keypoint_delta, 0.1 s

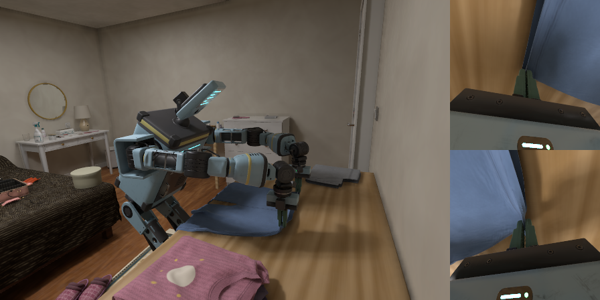R 199 507 861, 0 100 -1, 90 -1 -43, 5. L 346 502 1167, 1 100 1, -90 1 43, 2. Base. Camera 1333, -1 24 97, 100 4 0

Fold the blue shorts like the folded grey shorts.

R500500500505500498496500502 L500500500504500498496500502 B500500500
